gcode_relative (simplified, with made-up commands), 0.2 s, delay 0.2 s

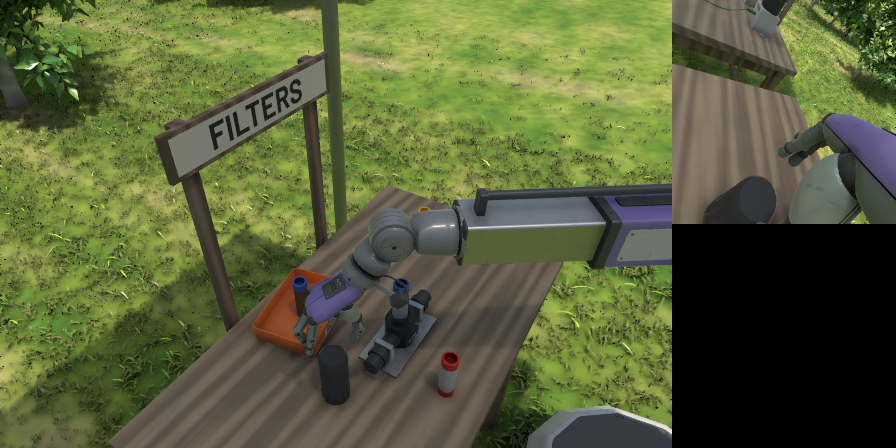R 714 394 1015, 0 0 -100, 76 65 0, 67, tips 15 6 122, 24 89 123, 7 89 123, -8 32 79, -18 32 70. Base. Camera 444 841 1688, 38 -69 -62, -89 -44 -5

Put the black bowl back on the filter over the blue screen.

G91 G1 X-0.2 Y0.6 Z-16.3 A0.0 B0.0 C0.0 S67.8
